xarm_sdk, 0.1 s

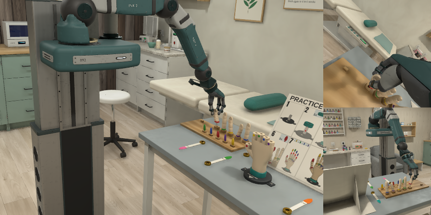R 49 676 95, 0 0 -100, 0 100 0, 16, tips 15 32 125, 22 62 125, 4 63 126. Base. Camera 1111 -397 587, -78 55 -31, 57 82 5
arm.set_servo_cartesian([48.6, 676.2, 94.9, -179.9, 0.1, 179.8])
arm.set_gripper_position(140)
arm.move_thumb(15.5, 31.7, 124.5)
arm.move_index(21.8, 62.2, 125.4)
arm.move_middle(4.2, 62.8, 125.7)
base.move(0.0, 0.0, 0.0)

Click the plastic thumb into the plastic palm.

arm.set_servo_cartesian([48.2, 660.0, 135.0, -179.8, 0.1, 179.9])
arm.set_gripper_position(9)
arm.move_thumb(15.8, 35.9, 123.5)
arm.move_index(21.5, 58.9, 124.4)
arm.move_middle(4.2, 62.8, 125.8)
base.move(-0.1, 0.0, 0.0)
